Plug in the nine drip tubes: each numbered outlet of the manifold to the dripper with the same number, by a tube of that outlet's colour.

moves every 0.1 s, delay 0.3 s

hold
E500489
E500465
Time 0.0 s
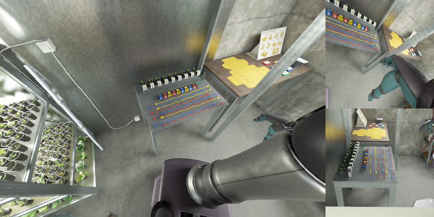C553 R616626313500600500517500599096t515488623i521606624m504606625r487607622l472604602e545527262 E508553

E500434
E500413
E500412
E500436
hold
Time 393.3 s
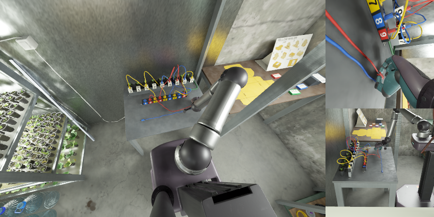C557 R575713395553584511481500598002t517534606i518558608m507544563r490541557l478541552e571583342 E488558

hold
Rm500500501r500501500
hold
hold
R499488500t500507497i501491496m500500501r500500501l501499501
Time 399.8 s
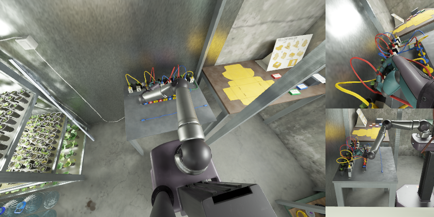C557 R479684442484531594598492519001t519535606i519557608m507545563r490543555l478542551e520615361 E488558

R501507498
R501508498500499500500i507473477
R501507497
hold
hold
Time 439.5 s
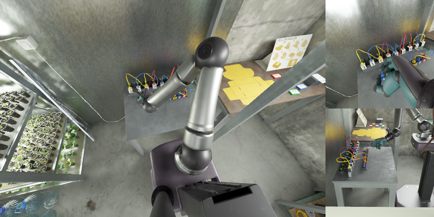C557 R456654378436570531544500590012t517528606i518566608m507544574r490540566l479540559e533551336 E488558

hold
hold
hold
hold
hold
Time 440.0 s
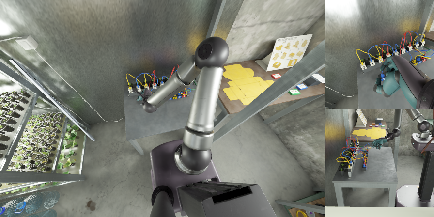C557 R456654378436570531544500590012t517528606i518566608m507544574r490540566l479540559e533551336 E488558

done
